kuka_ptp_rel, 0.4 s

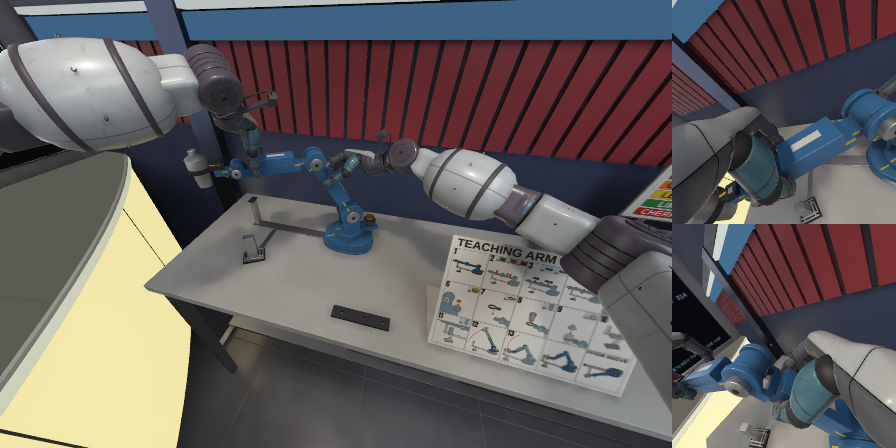R joints 94 34 -74 82 111 -35 33, 839 72 1147, -26 83 -49, 96 29 -1, 39, tips 20 28 153, 30 87 155, 5 88 155. L joints 125 53 -96 104 66 -79 71, 777 264 1208, 1 -3 -100, -95 -30 0, 40, tips 21 -28 153, 29 -87 155, 6 -88 155. Torso joints 504. Base. Head 3 39. Camera 186 5 1484, 78 4 -63, 5 -100 0

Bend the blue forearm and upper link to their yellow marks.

R: PTP_REL {A1 -0.04, A2 -0.10, A3 0.23, A4 -0.21, A5 0.31, A6 -0.34, A7 -0.56}
R: GRIP(42.6)
R: SET_thumb({thumb_x -0.3, thumb_y -8.6, thumb_z 0.8})
R: SET_index({index_x -0.2, index_y 7.1, index_z 1.0})
R: SET_middle({middle_x -0.1, middle_y 4.4, middle_z 0.8})
L: GRIP(43.2)
L: SET_thumb({thumb_x -1.0, thumb_y 8.6, thumb_z 1.1})
L: SET_index({index_x 0.1, index_y -6.5, index_z 0.9})
L: SET_middle({middle_x 0.6, middle_y -5.1, middle_z 0.9})
